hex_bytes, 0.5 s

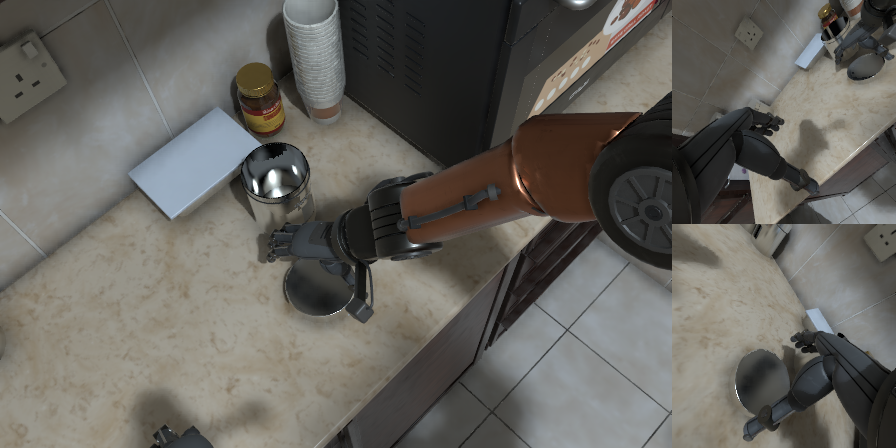R -84 769 356, -5 100 -5, -89 -2 45, 81, tips 13 -25 95, 18 103 95, 3 104 96, -11 104 93. L -144 590 84, 0 100 0, 69 0 -72, 81, tips 13 10 103, 18 -89 104, 3 -89 105, -11 -90 102. Camera 825, -7 87 49, 100 8 0

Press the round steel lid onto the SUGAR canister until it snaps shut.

7D37FD9E27DD8C2869000800800800800800800800800800800800800801800800800800800000800800800800800800800800800800800800
